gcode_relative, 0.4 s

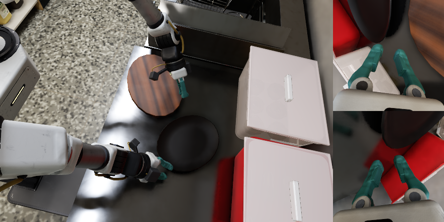R 550 31 865, 72 14 -68, 32 80 50, 19. L 553 306 896, 48 -48 -73, -28 71 -65, 19. Camera 519 -92 1514, -1 45 -89, 97 21 9

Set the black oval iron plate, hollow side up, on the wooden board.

T1 G91 G1 X1.5 Y5.3 Z-5.7 A0.0 B0.0 C-0.5 S18.8
T2 G91 G1 X38.4 Y-26.6 Z-30.7 A6.2 B6.6 C-7.3 S19.2
